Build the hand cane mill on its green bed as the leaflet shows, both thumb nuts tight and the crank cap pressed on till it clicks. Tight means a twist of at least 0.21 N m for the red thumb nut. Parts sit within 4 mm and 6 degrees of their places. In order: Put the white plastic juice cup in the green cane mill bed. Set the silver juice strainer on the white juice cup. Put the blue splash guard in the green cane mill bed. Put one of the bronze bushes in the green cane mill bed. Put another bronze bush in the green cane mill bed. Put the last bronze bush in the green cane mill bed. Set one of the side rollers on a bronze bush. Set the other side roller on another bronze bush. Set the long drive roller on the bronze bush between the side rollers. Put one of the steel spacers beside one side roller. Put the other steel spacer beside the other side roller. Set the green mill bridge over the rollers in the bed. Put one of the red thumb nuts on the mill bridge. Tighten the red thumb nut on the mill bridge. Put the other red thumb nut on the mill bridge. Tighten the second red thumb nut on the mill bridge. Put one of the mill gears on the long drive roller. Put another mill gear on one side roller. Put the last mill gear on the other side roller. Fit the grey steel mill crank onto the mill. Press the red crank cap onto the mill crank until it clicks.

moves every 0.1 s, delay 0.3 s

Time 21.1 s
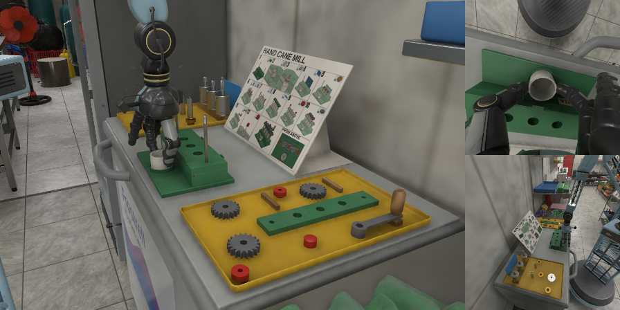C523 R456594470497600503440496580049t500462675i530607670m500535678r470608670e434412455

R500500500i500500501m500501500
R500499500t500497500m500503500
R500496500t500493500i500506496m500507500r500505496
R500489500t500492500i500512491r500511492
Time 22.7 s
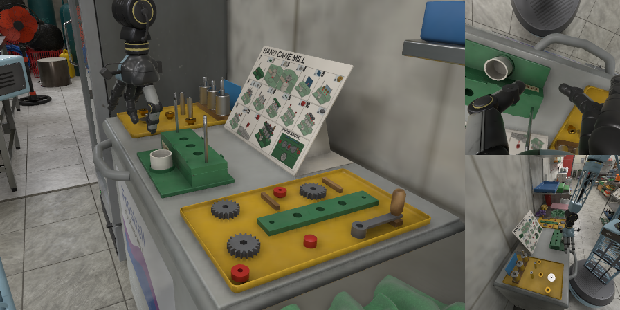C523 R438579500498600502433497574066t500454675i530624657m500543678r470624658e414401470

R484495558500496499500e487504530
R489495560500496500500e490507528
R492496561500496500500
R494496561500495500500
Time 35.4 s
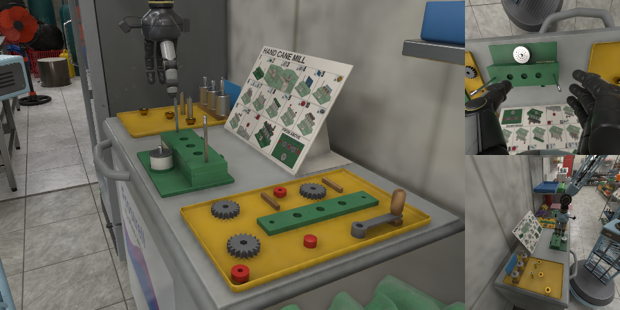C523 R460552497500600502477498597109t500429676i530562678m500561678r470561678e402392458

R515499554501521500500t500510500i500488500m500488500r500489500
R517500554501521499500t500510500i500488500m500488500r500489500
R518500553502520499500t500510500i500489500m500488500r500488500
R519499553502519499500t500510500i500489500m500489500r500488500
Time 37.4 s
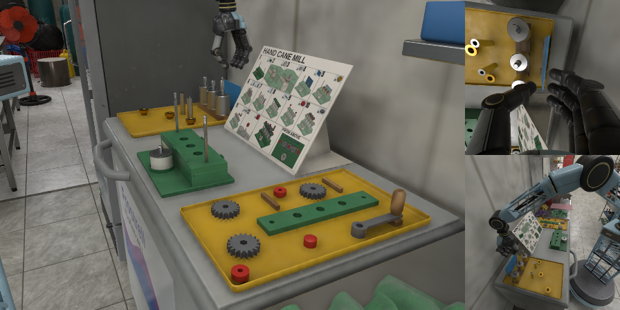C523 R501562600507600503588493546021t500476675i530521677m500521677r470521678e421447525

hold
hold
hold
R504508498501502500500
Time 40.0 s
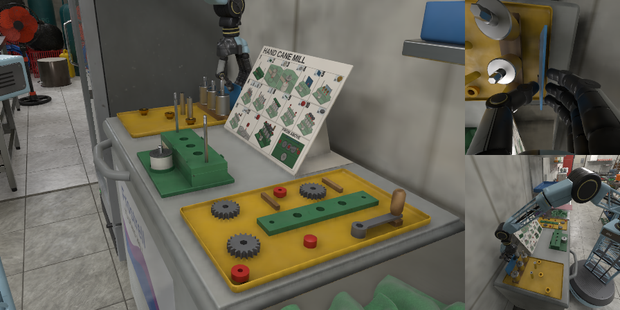C523 R504579599508600504590491543009t500483675i530515678m500515678r470514678e425455527

R500499500t500499500i500496500m500496500r500499500
R500491500t500503499i500499500m500499500r500498499
R500482500t500512495i500495498m500495498r500494497
R499473500t500521490i500491496m500491496r500490496
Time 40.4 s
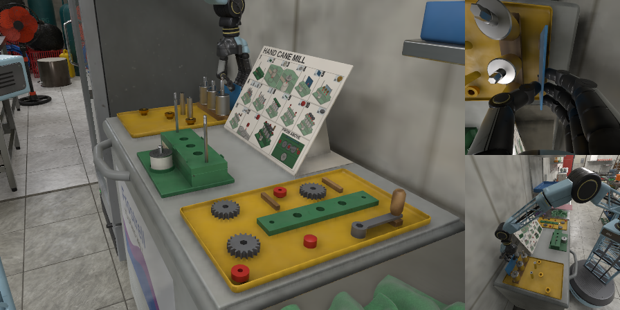C523 R504579599508600504590491543002t500485676i530510678m500510678r470510679e425455527

R499467499t500523488i500489495m500490495r500488495
R499456498i500488495m500489495r500488495
R499446495
R497441488
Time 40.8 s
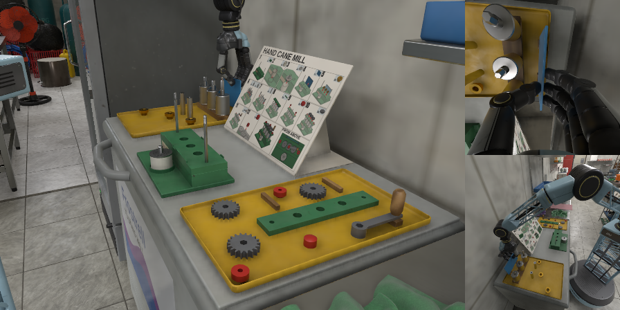C523 R504571599508600504590491543000t500487675i530510678m500509678r470509678e423449525

R494442480
R491448469
R488456459
R485469449
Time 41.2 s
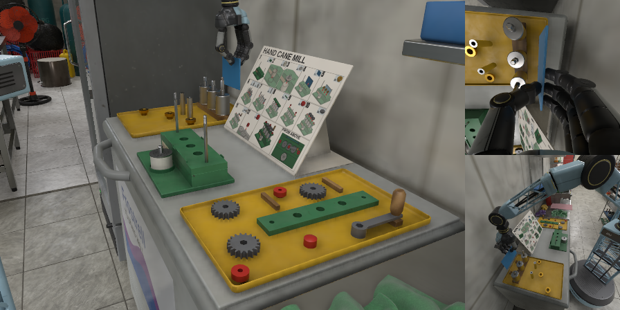C523 R503549596508600505590490543000t500488675i530509678m500509678r470508678e418435518

R483482443499501501500
R482494440
R482502439
R483506438
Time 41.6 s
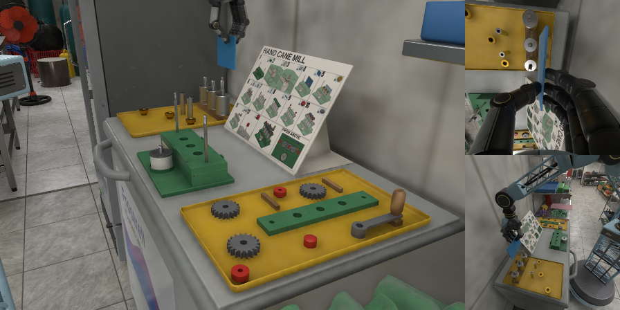C523 R497533578509600505590490543000t500488675i530509678m500509678r470509678e409416504

R485506438
R488506438
R490507438499501500500
R493508437
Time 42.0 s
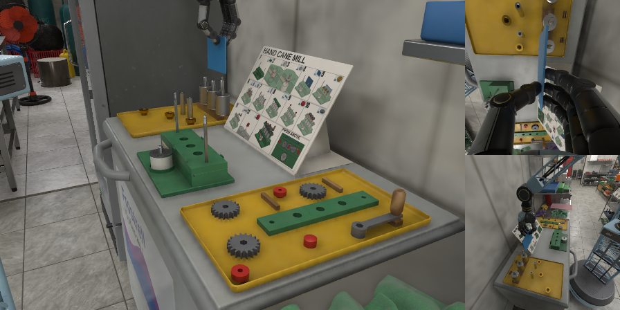C523 R490534552508600505590491542000t500488675i530509678m500509678r470509678e403403490

R495508437
R499507437
R502508438
R505510439
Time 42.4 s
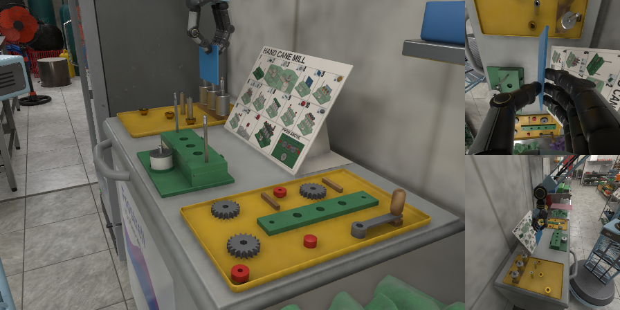C523 R486537526509600504590490542000t500488675i530509678m500509678r470509678e399396478

R506514440500501501500
R507523443
R507532449t500521490i500488494m500489495
R504542463
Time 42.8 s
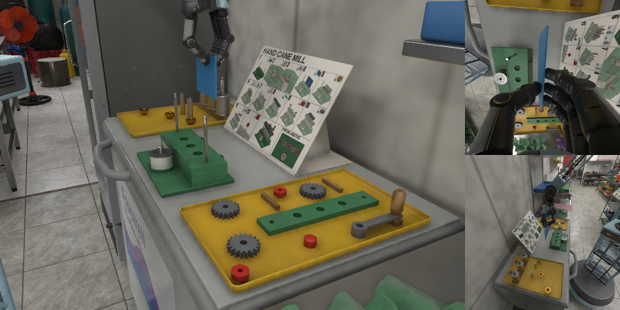C523 R487541500509600504590490542000t500488675i530509678m500509678r470509678e401394468

R502546476
R501540488
R500528496
R499514500
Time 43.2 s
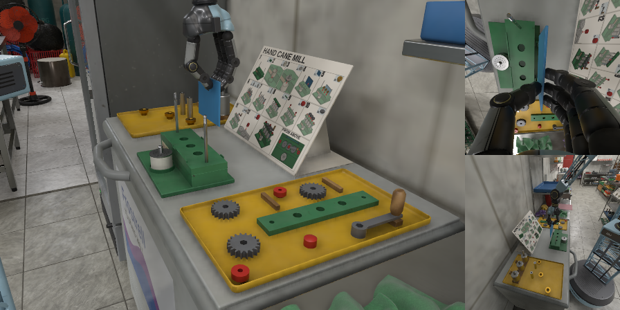C523 R489553482508600504591491541000t500488675i530509678m500509678r470509678e409397465

hold
hold
hold
hold
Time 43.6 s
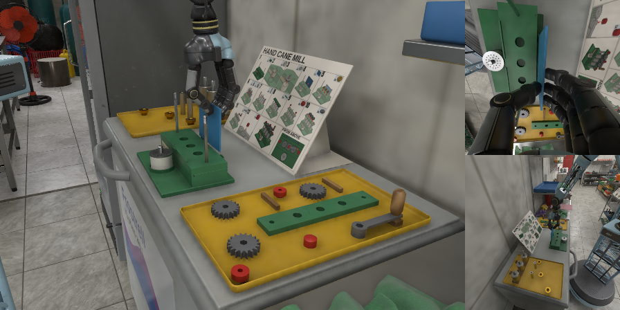C523 R489566479508600504591491541000t500488675i530509678m500509678r470509678e418403466

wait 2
R499502498502500498500
R499503497504499497500
R499504497
R500504499
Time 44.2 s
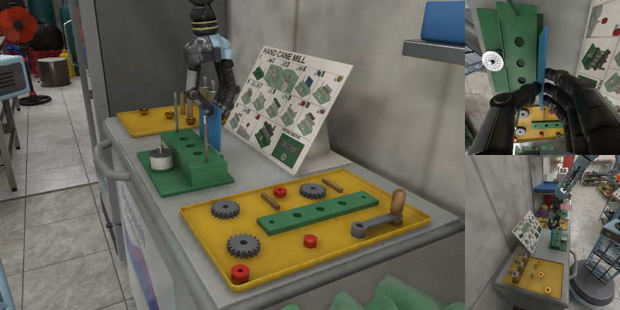C523 R489566479508600504591491541000t500488675i530509678m500509678r470509678e418403466

R500505502
R500504500
hold
hold
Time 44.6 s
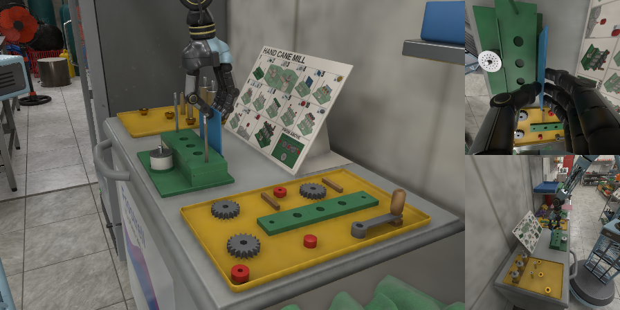C523 R489568478511599507590487541000t500488675i530509678m500509678r470509678e420403462

R500500500
R500500500
R500502500
R499510500
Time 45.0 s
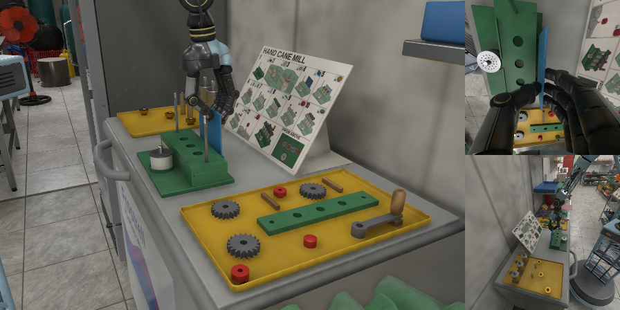C523 R489569478511599507590487541000t500488675i530509678m500509678r470509678e420403462

R499518500
R500520500
R500516500
R500508500
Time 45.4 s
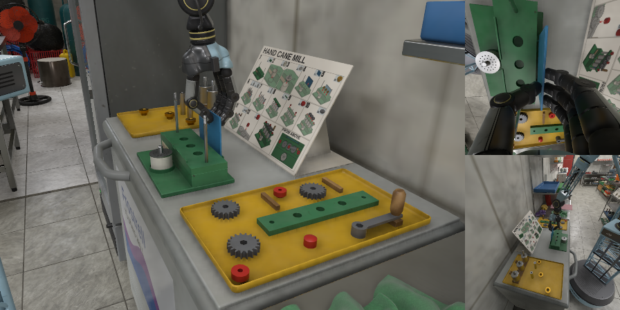C523 R489573478510599507590487541000t500488675i530509677m500509678r470509678e423405462

hold
R500500500
hold
Rt500516493i500491496m500491496r500491497
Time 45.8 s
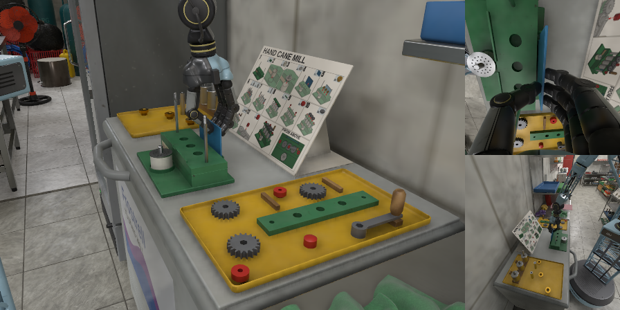C523 R489578478510599507590487541000t500488675i530509677m500509678r470509678e427408462

Rt500505498i500497499m500497499r500497499
Rt500499500i500501500m500501500r500500499
Rr500501500
Ri500501500m500501500
Rt500499500r500501500
Rt500497500i500503500m500503500r500503500
R500498500t500493500i500507500m500507500r500508500
R500496500t500493500
R499492500t500496500m500505500
R499488500i500502500
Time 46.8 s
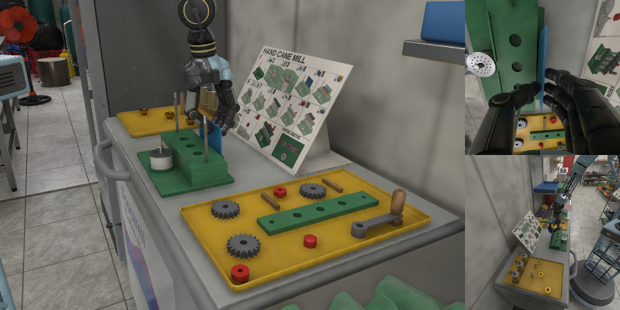C523 R489578478510599507590487541005t500484676i530513678m500513678r470513678e427408462

R500485500
R500485501
R500490501
hold
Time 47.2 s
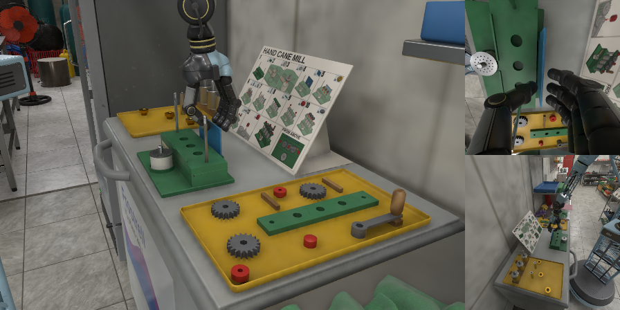C523 R489574478511599507590487541016t500479676i530518678m500518678r470519678e423405462

hold
hold
Ri500501500m500501500r500501500
Rt500490504i500515504m500510503r500516504
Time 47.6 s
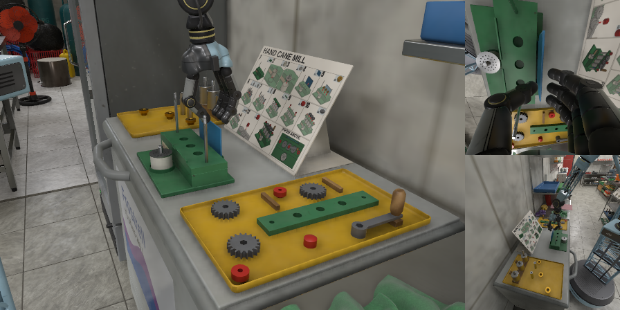C523 R489570478511599507590487541016t500479676i530518678m500519678r470519678e421404462

Rt500469508i500548506m500533507r500544506
Rt500443504i500579494m500551504r500576495
Rt500443498i500583477m500558496r500579480
Rt500455492i500556475m500541493r500554478
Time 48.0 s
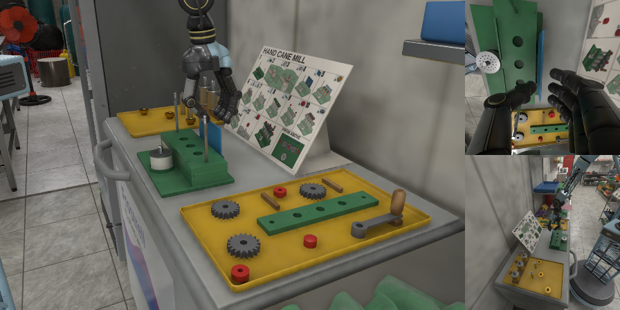C523 R489570478510599507590487541040t500469680i530537683m500532682r470537684e421404462

Rt500477493m500521494r500526485
Rt500489496i500511491r500515489
Ri500506495
R500498500t500499499m500499500
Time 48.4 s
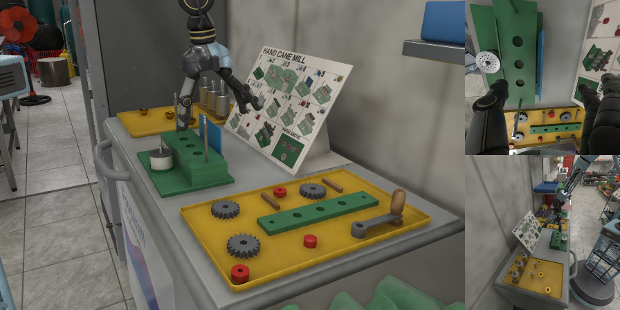C523 R489570478511599507590487541152t500412678i530619661m500588679r470616664e421404462

R499488502500499500500t500504499m500495500r500503497
R497476506500497500500t500508500m500492500
R492466516500493501500t500509500m500490500
R487463528499488501500t500510500m500490500
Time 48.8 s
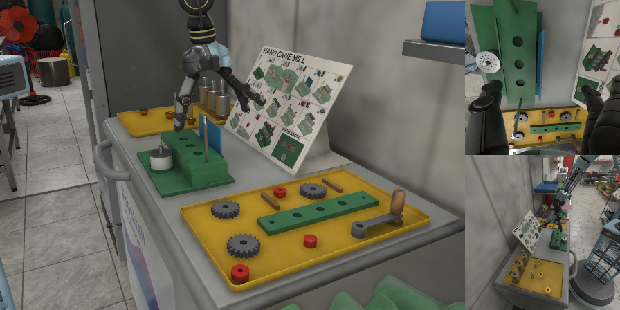C523 R489569478510599507590487542152t500410676i530625656m500588678r470622659e420403462

R483470540499483501500t500509500m500490500
R480479547499480501500t500507499m500490499
R479488550498479502500t500506499m500490499
R479493552498478502500t500506499m500489500
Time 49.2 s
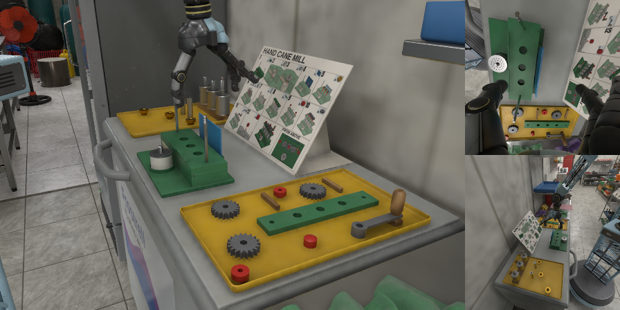C523 R484555489509599508582488556129t500422677i530625656m500574678r470621660e408396463

R478497552499478501500t500507500m500489501
R477499551499479501500t500508500m500489500
R477500551499479501500t500509500m500489500
R478501552499478501500t500509500m500489500
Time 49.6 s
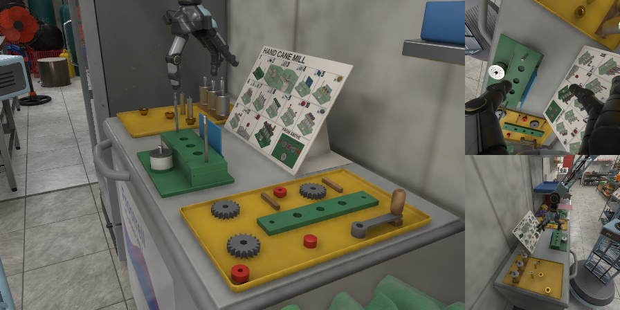C523 R475551511504600508560491579108t500429676i530625656m500561678r470621660e404396469

R478501551499478501500t500509500m500489500e504507517
R478500551499478501500t500509500m500489500e504508518
R477501552499478500500t500509500m500488500e502509521
R477502552499479500500t500509500m500490500e502510522
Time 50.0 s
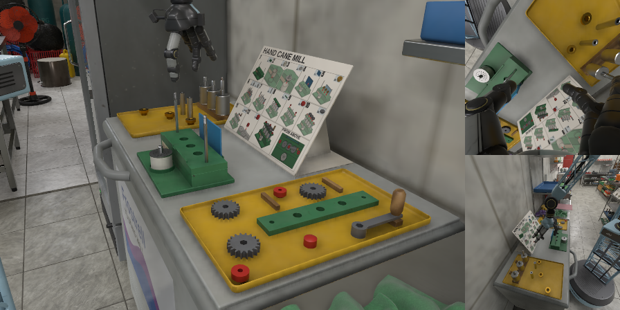C523 R467551530501600506536494593088t500438676i530625656m500549678r470621660e404397475

R477504551498479500500t500509500m500495500
R478508550499478500500t500510500m500496500
R478515550499479499500t500511500m500498500
R479521547499480499500t500512500
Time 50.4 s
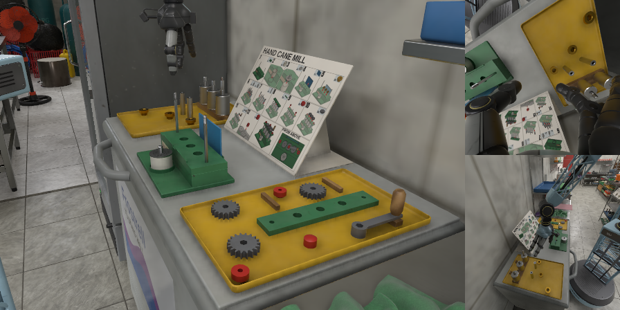C523 R456552554499600503501497600063t500449676i530625656m500536678r470621660e405403487

R481532542499482499500t500502499i500499501m500495499r500503497
R485542535500485500500t500509498i500494505m500484496r500501499
R489550525500490500500t500503500i500500501m500501500r500504497
R494552514501494499500t500503500m500501500
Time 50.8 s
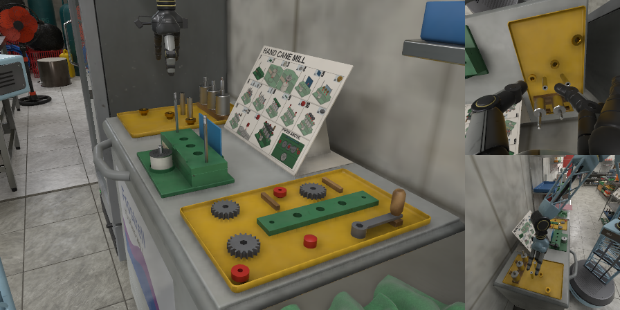C523 R448559572500600500474499597051t500460676i530625656m500534678r470621660e407409497

R497544506t500501501m500508502
R499531501
R501516499
R500506499500500500500
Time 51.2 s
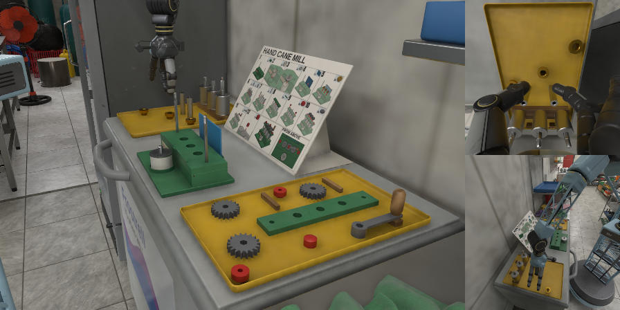C523 R444581582500600499461500592043t500463675i530624657m500530677r470624658e413425513

Rm500501500
hold
R501499499
hold
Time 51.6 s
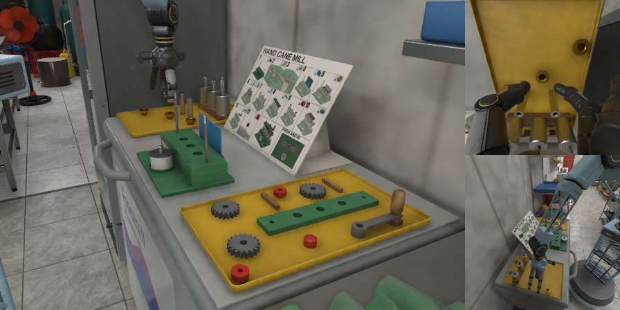C523 R444586582500600500461500592046t500464676i530624657m500533678r470625657e414427515

hold
hold
R500511500
R501522500
R501527500
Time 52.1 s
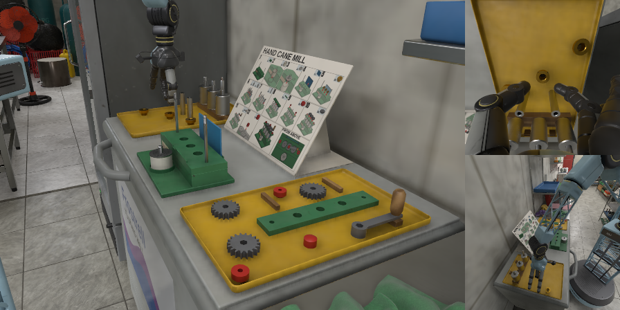C523 R444585582500600500461500592046t500464676i530624657m500533678r470625657e414427514

R500524500
R499519500
R500515500
R500508500
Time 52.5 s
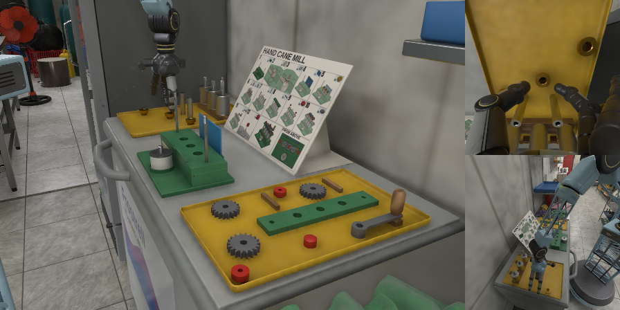C523 R445593582500600500461500592046t500464676i530624657m500533678r470625657e416432517

hold
hold
hold
hold
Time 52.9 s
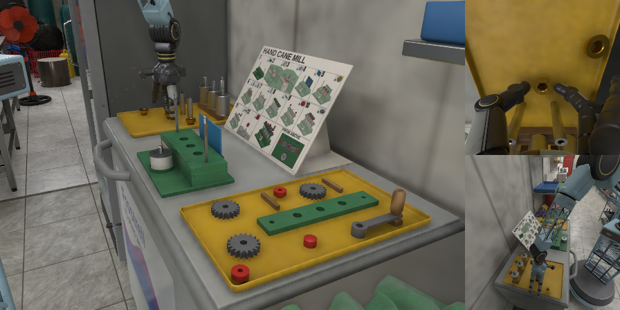C523 R445599582500600500461500592046t500464676i530624657m500533678r470625657e417436520

Rt500504500m500496500
Rt500507500m500493500
Rt500510500m500490500
Rt500511500m500489500
Rt500501500m500499500
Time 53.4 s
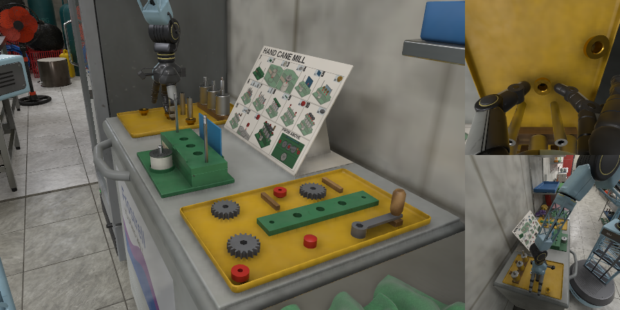C523 R444599582500600500461500592042t500466676i530624657m500531678r470625657e417436520

Rt500504498i500497502m500491497r500497503
Rt500510496i500493506m500483493r500493506
Rt500514495i500492506m500478491r500493506
Ri500492506r500492506
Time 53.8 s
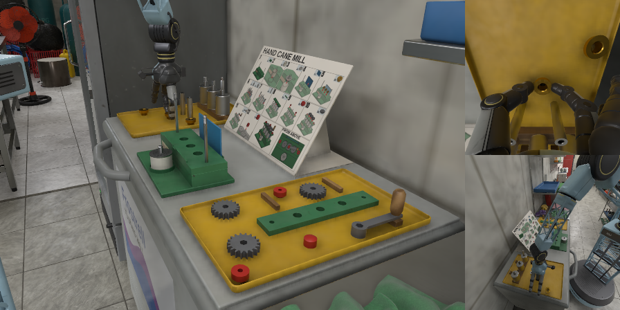C523 R444599582500600500461500592032t500471677i530624657m500527679r470625657e417436520

Rt500515495i500492506m500478492r500492506
R500498500i500492505r500492506
R500490500i500492505r500492505
R500480500i500492505r500492505
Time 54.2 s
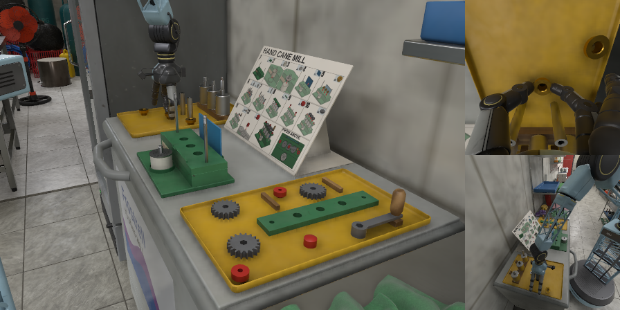C523 R444599582500600500461500592029t500472676i530615664m500525677r470616664e417436520

R500467499i500492504r500493504
R500456498i500492504r500493504
R501445495i500493504
R501440491500500500500r500496502
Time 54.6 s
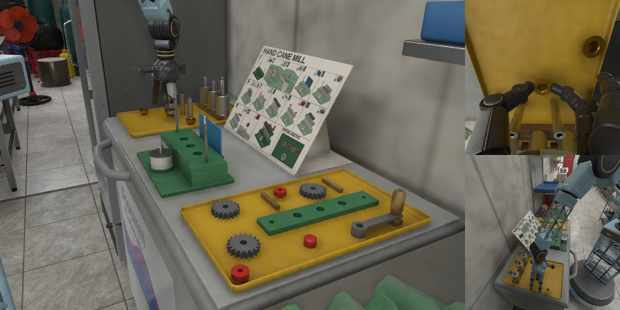C523 R444595582500600500461500592029t500472676i530606670m500525678r470607670e417433518

R501440482i500496503r500497501
R500443474
R501451462r500497501
R502462451r500496501
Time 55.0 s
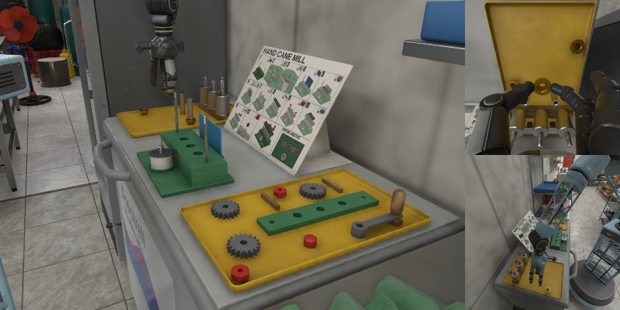C523 R445574580500600500461500592029t500472676i530598675m500525678r470600674e411420508

R502477442
R502489438
R504496436
R508499436
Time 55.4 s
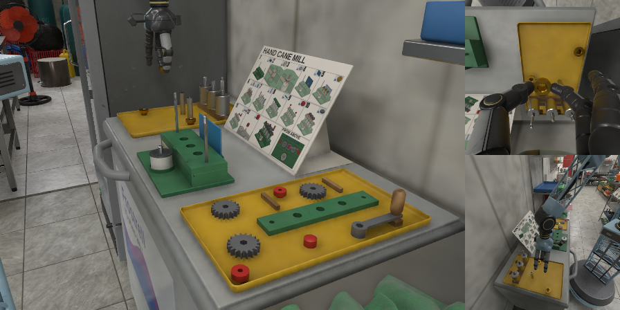C523 R445552561501600501461499592029t500472676i530595677m500525678r470595676e403401486

R512500436
R515500438
R519500439
R523500441
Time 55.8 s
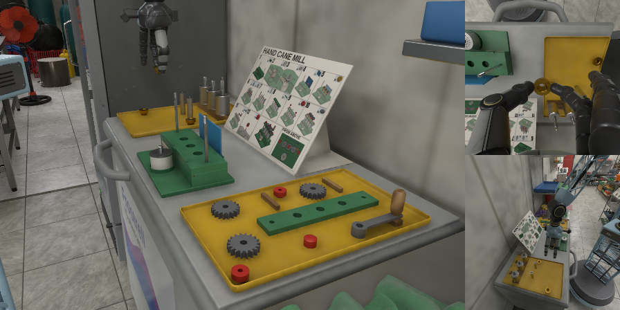C523 R447550535501600501461499592029t500472676i530595677m500525678r470594676e400394472

R528500443
R531502445500501500500
R533509447
R532518450
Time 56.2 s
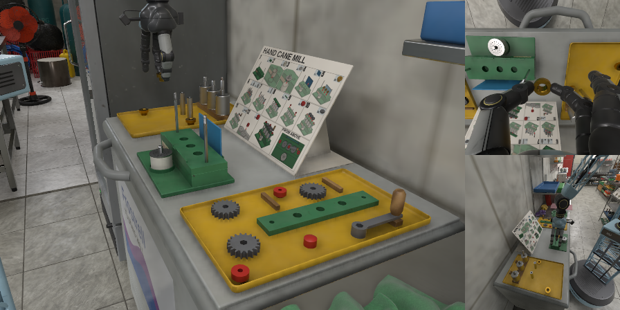C523 R454551512500600501461499592029t500472676i530595677m500525678r470594676e399392463

R527533458499500500500
R521545467
R513553479
R507554489
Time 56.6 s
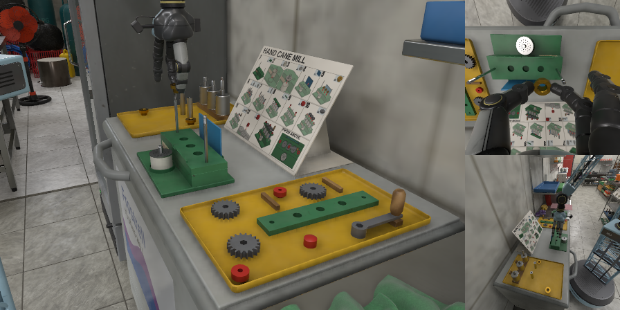C523 R469556487500600501462499592029t500472676i530595677m500525678r470594676e410395453

R502544496
R500530499
R499514501
hold
